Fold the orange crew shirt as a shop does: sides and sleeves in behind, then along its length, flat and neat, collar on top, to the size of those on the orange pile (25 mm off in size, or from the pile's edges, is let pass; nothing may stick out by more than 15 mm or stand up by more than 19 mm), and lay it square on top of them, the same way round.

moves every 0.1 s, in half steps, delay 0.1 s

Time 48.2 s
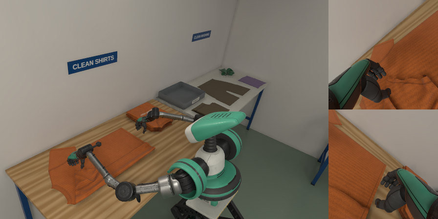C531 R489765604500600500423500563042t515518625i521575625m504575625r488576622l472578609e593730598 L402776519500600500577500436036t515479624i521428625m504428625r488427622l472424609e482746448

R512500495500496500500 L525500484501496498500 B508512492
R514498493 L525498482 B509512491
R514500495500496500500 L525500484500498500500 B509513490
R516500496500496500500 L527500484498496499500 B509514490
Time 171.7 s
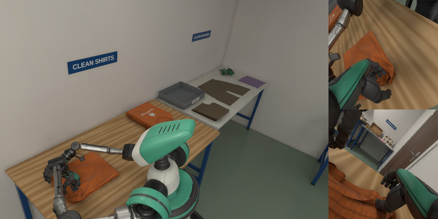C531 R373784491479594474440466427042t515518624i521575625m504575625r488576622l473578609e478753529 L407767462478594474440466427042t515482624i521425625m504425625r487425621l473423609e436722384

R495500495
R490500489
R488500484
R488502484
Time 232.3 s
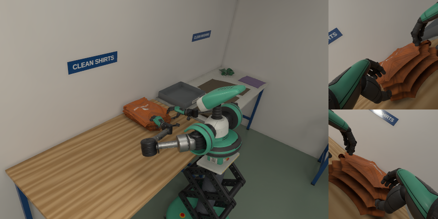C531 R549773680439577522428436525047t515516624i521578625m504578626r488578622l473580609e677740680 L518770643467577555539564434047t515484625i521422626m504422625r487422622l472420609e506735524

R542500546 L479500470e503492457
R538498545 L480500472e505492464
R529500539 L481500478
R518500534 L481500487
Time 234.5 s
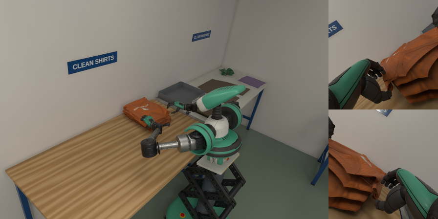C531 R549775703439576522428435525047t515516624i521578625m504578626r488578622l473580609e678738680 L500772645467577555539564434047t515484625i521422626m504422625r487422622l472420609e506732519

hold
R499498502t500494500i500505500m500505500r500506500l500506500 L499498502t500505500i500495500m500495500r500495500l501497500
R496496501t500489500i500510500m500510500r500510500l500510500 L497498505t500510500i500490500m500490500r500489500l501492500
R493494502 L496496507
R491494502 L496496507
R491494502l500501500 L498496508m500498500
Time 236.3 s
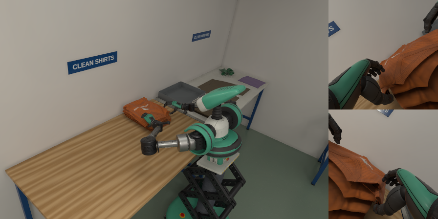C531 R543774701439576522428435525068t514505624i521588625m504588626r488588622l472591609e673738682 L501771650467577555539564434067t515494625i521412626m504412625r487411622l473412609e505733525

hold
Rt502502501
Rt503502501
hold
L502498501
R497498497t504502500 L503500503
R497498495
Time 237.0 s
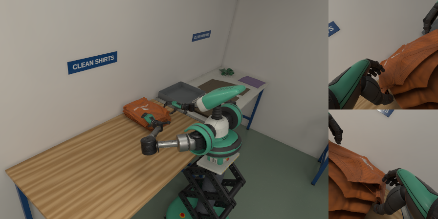C531 R543774701439576522428436525068t513505625i521588625m504588626r488588622l472591609e673738682 L501771650467577555539564434067t514494625i521412626m504412625r487411622l473412609e505733525

R502498494 L504500499t501500500
R504500493 L507498496t502500500
R506500493t504503501 L510498494t502500500
R508500494 L510500494t503500499
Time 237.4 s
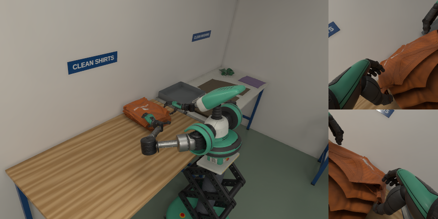C531 R543774700439576522428435525067t516505624i521588625m504588626r488588622l472591609e673738682 L502771650467577555539564434067t514494625i521412626m504412625r487411622l473412609e505733525

R510498492t502502500 L510500492
R510498492t500500499 L510500492
R512498493t498499500 L510498492e499494496
R512500493t497498500 L508498494
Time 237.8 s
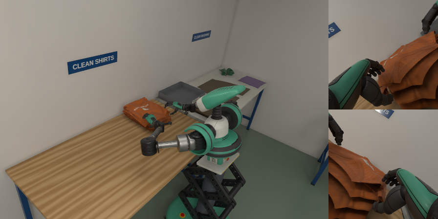C531 R545774698439576522428435525066t517507624i521588625m504588626r488588622l472591609e675738681 L504772649467577555539564434067t515494624i521412626m504412625r487411622l473412609e505734524

R510500492 L508498494
R508500494 L508500494t499500501
R506500493 L508500494
R505500495
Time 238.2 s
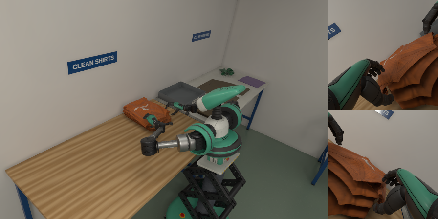C531 R547774697439576522428435525067t515506625i521588625m504588626r488588622l472591609e677737681 L505771648467577555539564434067t516495624i521412626m504412625r487411622l473412609e505733524

L502500499
hold
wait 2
R498498499
R496498499 L499498502
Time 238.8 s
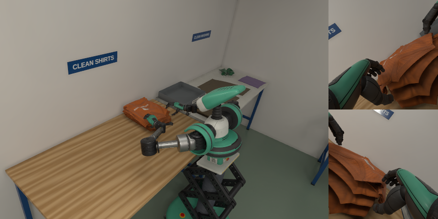C531 R547774697439576522428435525067t515506625i521588625m504588626r488588622l472591609e678737680 L506772647467577555539564434067t515494625i521412626m504412625r487411622l473412609e505733523

R494500500 L497498503
R494500500 L497500503
R494500500 L497500503
R494498500
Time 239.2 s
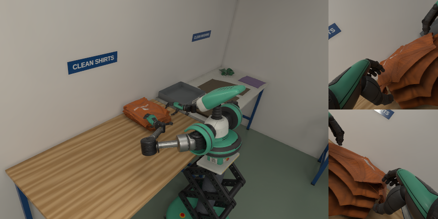C531 R546774697439576522428435525067t515506625i521588625m504588626r488588622l472591609e677737681 L505772648467577555539564434067t515494625i521412626m504412625r487411622l473412609e505733524

R494498500 L499498504
R494498498
hold
R500500500 L498500499
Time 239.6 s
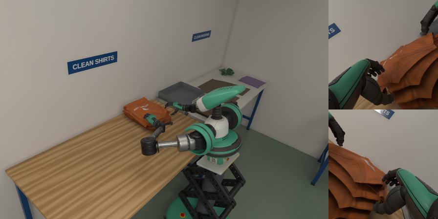C531 R545774697439576521428435525067t515506625i521588625m504588626r488588622l472591609e675738681 L505771649467577555539564434067t515495625i521412626m504412625r487411622l473412609e505733524

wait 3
R506498508t500494500i500506500m500506500r500507500l500505498 L496498493500502500500t500506500i500493500m500494500r500494500l500495499
R511498515500498500500t500488500i500512500m500512500r500512500l500509496 L489498487t500512500i500489500m500488500r500489500l500491497
R514496518500496500500t500488500i500509501m500512500r500512499l500509496 L486496484500504500500t500512500i500489500m500488500r500489500l499490496
R514496516500496500500i500506500 L486496484501504498500l499493497
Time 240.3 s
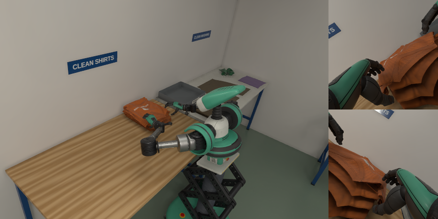C531 R546774698439576521428435525079t515500625i521594626m504594626r488595622l472595607e676737681 L504771647467577555539564434080t515501625i521405626m504406626r487405622l473407608e505733523

R512496518500494500500i500502500 L485496486501506498500l499496498
R510496517500492500500r500501500 L485496488500508500500
R508496517500492500500 L484496490502508501500
R507496514500492500500 L485496494502508501500
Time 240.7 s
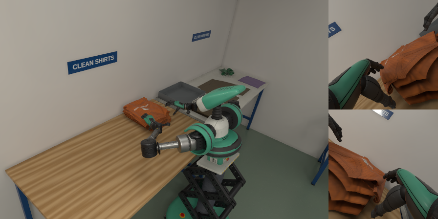C531 R548773702438576519427436522093t515493624i521601626m504601626r488602621l472601604e678735681 L501771645470577556536564432093t515508624i521399626m504399626r487399622l472401605e506732518

R501498511500490500500 L488498499500510500500
R495498511500488500500 L486496505500512500500
R484496514500482500500 L480496511500518500500
R476494523500478500500 L475496518500522500500e498488508
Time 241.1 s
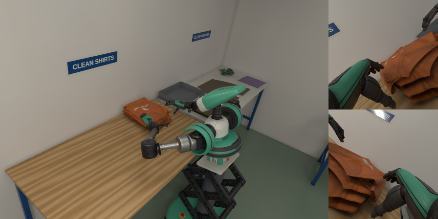C531 R548773704437577514425436517093t515493624i521601626m504601626r488602621l472601604e678734681 L498770644474577559531564430094t515508624i521399626m504399626r487399622l472401605e506731515

R468494529500476500500 L469496525500524500500e496488514
R465496530500478500500 L468496527501522498500e495492519
R469498525500484500500 L473496524502516499500e496502522
R473496518500492500500 L480496522502510501500
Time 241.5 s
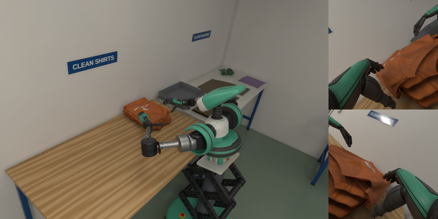C531 R542772709436577504423436505093t515493624i521601626m504601626r488602621l472601604e669730685 L493770649483577562520564426094t515508624i521399626m504399626r487399622l472401605e506729518

R473496508 L488496522
R473498501 L495500526
R476500498500500500500 L502500525
R479500494 L507500522
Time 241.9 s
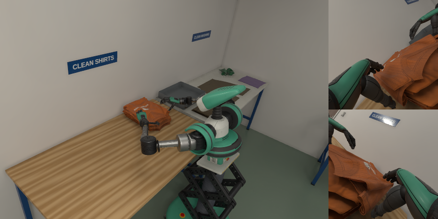C531 R537772711436577502423436502093t515493624i521601626m504601626r488602621l472601604e663729686 L490770654486576563516565425094t515508624i521399626m504399626r487399622l472401605e505729522

R484500490 L508500517
R490498489 L509500513
R494498490 L508498510
R492500490 L508498510
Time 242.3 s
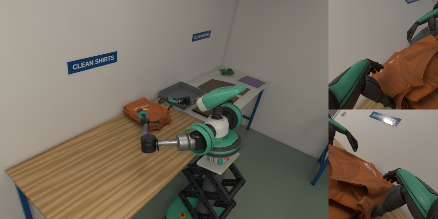C531 R533772710436577502423436502093t515493624i521601626m504601626r488602621l472601604e660730687 L491770658486576563517565425094t515508624i521399626m504399626r487399622l472401605e505729526

R492500490 L506500508
R494500490 L506500508
R494498492 L507498506
R494498492 L507498506
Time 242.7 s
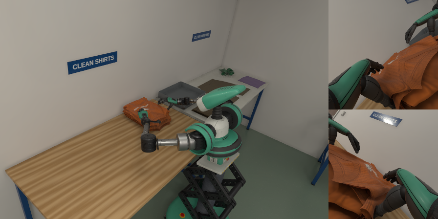C531 R532772708436577502423436502094t514492624i521601626m504601626r488602621l472601604e659730687 L493770660486576563517565425094t515508624i521399626m504399626r487399622l472401605e505730528

hold
Rt503502501 L503500503
Rt504503501 Lt502498501
Rt505503501 Lt503497501
Rt505504501
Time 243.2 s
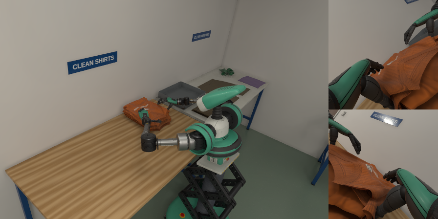C531 R531772707436577502423436501095t512491624i521601626m504601626r488602621l472601604e659730687 L493770661486576563516564425095t513509624i521399626m504399626r487399622l472401605e505729528

Rt506504501 Lt504497501
R501500496 L502498499t504497501
R503498495t506504502 L505498497
R504498491t507504502 L507498496t505496501
R507498489 L509498496
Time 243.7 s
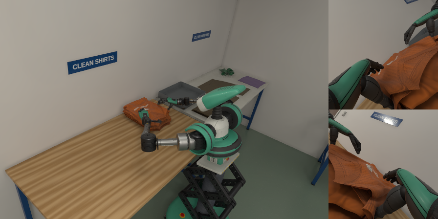C531 R532772707436577502423436501094t513492624i521601626m504601626r488602621l472601604e659730687 L494770660486577563516564425094t513508624i521399626m504399626r487399622l472401605e505729528

R509500488 L512498495t506497501
R509498488t507504501 L512498493t507497501
R509498488t508504501 L512500493
R507498487 L512500493t508497501
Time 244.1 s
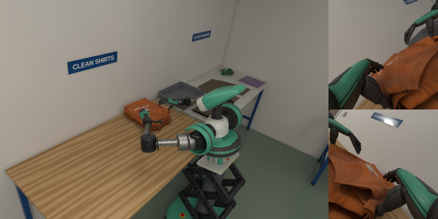C531 R534772705436577502423436501093t514492624i521601626m504601626r488602621l472601604e661730686 L495770659485576563516564425094t513508624i521399626m504399626r487399622l472401605e505729527

R507498489 L512500493
R507498489 L514500495t509497501
R507498489 L511498497
R506498491 L511498497
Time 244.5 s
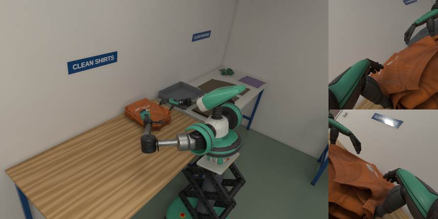C531 R535772704436577502423436501094t515492624i521601626m504601626r488602621l472601604e663730686 L497770657485576563516564425093t513508624i521399626m504399626r487399622l472401605e505730525

R502498492t507504501 Lt510497502
R500498494 L506500500
hold
hold
R506498502t508500501i500504499m500504500r500504500l500503498 L498500493t510502500i500495498m500495500r500494500l500495497
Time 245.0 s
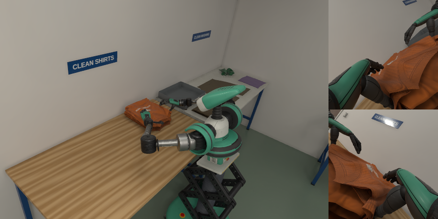C531 R536772704436577502423436501094t514492624i521601626m504601626r488602621l472601604e664730686 L498769657485577563516564425093t514508624i521399626m504399626r487399622l472401605e505729525

R512498509499500504500t508498500i500505499m500505500r500505500l500504498 L492500483t510503499
R517498515t507497500 L487502478504498499500t509504499
R518500517498500506500t503497499 L487502478t503504499
R516498517t498498499 L486500482506500500500t497503500
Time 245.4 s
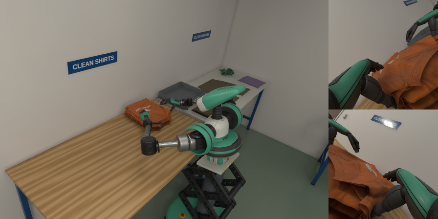C531 R538772705435576502424435501096t522490624i521604625m504606626r488607621l472604603e666731685 L496770654485576564516565426096t523511624i521399626m504394626r487393622l473398604e505730522

R513500514498502506500t494499499 L489498485506500502500t493501500
R510500509500502506500 L491502487506500502500t493500500
R509506506500500508500t496500500 L496502491508500502500t495500500
R505508503501500513500 L500510494512498503500e511542488
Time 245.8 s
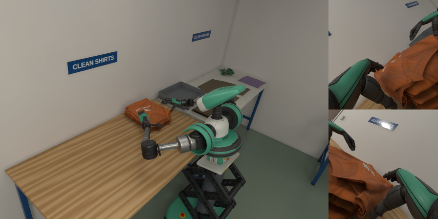C531 R541772708432573502427432502096t516488623i521604625m504606626r488607621l472604602e668733684 L494770651485573567516568429096t517512623i521399626m504394626r487393622l473398604e507734518

R506516502500502515500 L501516496514498504500e518558488
R506520502500504515500 L503520497515498504500e525570490
R505520503500504515500 L501520496515496504500
R504518501501504513500 L501520496512496503500
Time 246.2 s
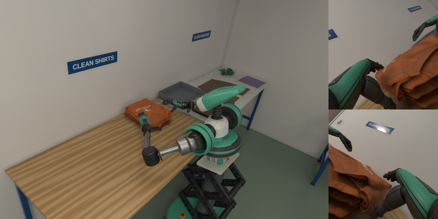C531 R541775708425566503434425503096t515488623i521604625m504606626r488607621l472604602e670741682 L494772650482566573515575436096t515512623i521399626m504394626r487393622l473398604e510745515

R502516501501504511500 L499518498508498502500
R497512495 L505510505
R492508490 L510508511502498501500
R486504482 L514502516
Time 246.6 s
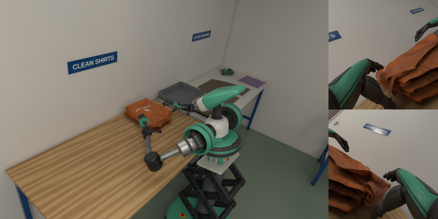C531 R541778708421562505439421504096t515488623i521604625m504606626r488607621l472604602e670748679 L494775651481562576515579440096t515512623i521399626m504394626r487393622l473398604e515754515

R484502481 L516502517
R486500482 L514500516
R489498485 L511500513
R491500487 L510500511
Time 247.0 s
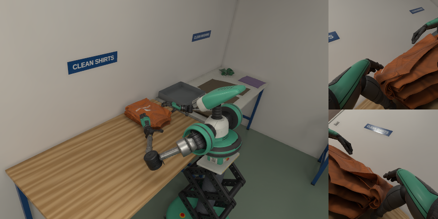C531 R538778704421561505439421503096t515488623i521604625m504606626r488607621l472604602e669750679 L497776654480562576516579440096t515512623i521399626m504394626r487393622l473398604e514755518

R492500490 L508500510
R492500490 L508500508
R492500492 L506500508
Rt501500500
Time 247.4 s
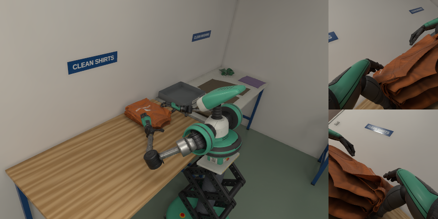C531 R537778702421562505439421503096t514488623i521604625m504606626r488607621l472604602e668751678 L498776656480562576516579440096t514513623i521399626m504394626r487393622l473398604e514755520

hold
Rt503501501 Lt504498501
Lt504497501
Rt504501501
Lt505497502
Rt504502501
Rt504502501
L504498501t505496502
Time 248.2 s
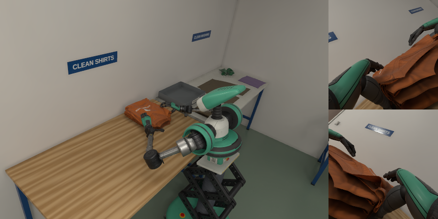C531 R537778702421562505438421503096t514487623i521604625m504606626r488607621l472604602e668751679 L498776656480562576515578440096t514514622i521399626m504394626r487393622l473398603e514755520

R502498494t505502501 L506498500
R504500493 L509498498t505495502
R506500491 L509498496
R507498489 L511498497
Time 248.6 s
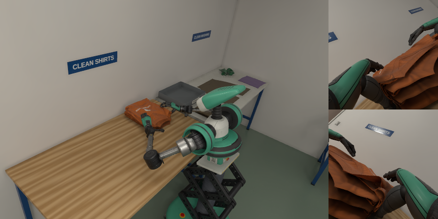C531 R537778702421562505438421503096t514488623i521604625m504606626r488607621l472604602e668751678 L499776656480562576515579440096t514513623i521399626m504394626r487393622l473398603e514755519

R509498488t506501500 L514496495
R509500488 L514496493t506496502
R509500488 L512498493
R507500489t507501501 L512498495
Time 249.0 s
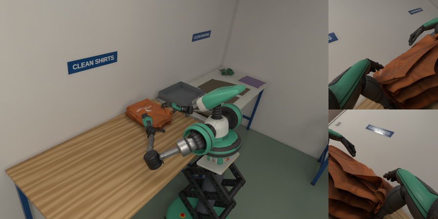C531 R539778700421562505438421503096t514488623i521604625m504606626r488607621l472604602e670751678 L500776654480562576515579440096t515512623i521399626m504394626r487393622l473398603e514755518

R506498491t508500501 L511496497
R504500491t506501501 L509496498
R502500492 L506498500
hold
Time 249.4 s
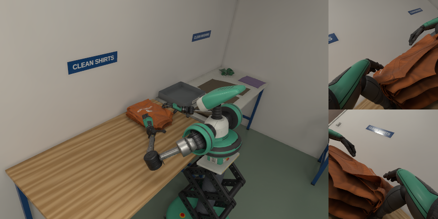C531 R540778699421562505438421503096t515487623i521604625m504606626r488607621l472604602e672751677 L502776653480562576515579440096t515513623i521399626m504394626r487393622l473397603e514754517

R499498496t506502501
hold
hold
Re499512496
Re501520490 Lt505495502
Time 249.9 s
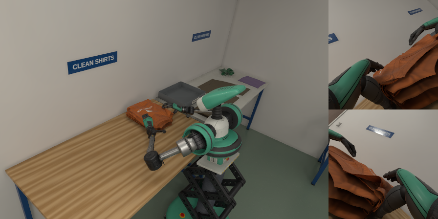C531 R541778699421562505438421503096t515487623i521604625m504606626r488607621l472604602e672751677 L502776653480562576515578440096t515513623i521399626m504394626r487393622l473397603e514754517

Re500526485
Rt506503501e498526485
Re498528485
Re498528485
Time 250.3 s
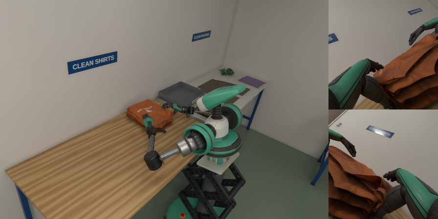C531 R541778699421562505438421503096t515487623i521604625m504606626r488607621l472604602e672755675 L502776653480562576515578440096t515513623i521399626m504394626r487393622l472397603e514754517

R499500496t505503501e498528483 Lt506495502
Rt505503501e496528483
R499500496e495530480
Re493532480
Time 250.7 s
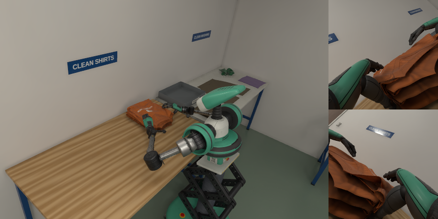C531 R541778699421562505438421503096t516487623i521604625m504606626r488607621l472604602e672760672 L502776653480562576515578440096t515512623i521399626m504394626r487393622l472397603e514754517

Rt505504501e491534477
Re490536475
Re487540470
Re484544465
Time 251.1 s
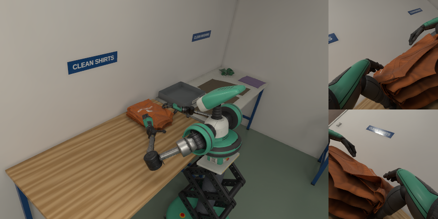C531 R541778699421562505438421503096t516488623i521604625m504606626r488607621l472604602e671766668 L502776653480562576515578440096t515512623i521399626m504394626r487393622l472397603e514755517

R499500496t504504501e478548459
Re471552453 L504496501
R499502496e465554445
R502502499498500499500t502509503i500498501m500498500r500497500l500498501e459552444 L502496499t503497501i499500500m500503500r500503500l500503502
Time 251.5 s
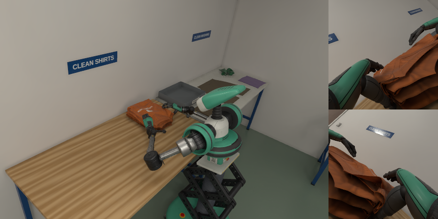C531 R540778699421561505439421503096t515488623i521604625m504606626r488607621l472604602e667775660 L502776653480562576515579440096t515512623i521399626m504394626r487393622l472397603e514754517

R514500510t501507502i500492500m500492499r500491500l500494503e475534460 L495496486t500499501i500506500m500508500r500509500l500507504
R500500500500500500500t500505501i500489500m500489499r500488500l500490505 L500500500500500500500i500509500m500511500r500511500l500510505
Rt501502501i500489500m500488500r500488500l500489504 Lt499500500i500509499m500511500r500511499l500510504
Ri500489500m500487501r500488500l500488503 Li500509499m500511500r500511500l500511502
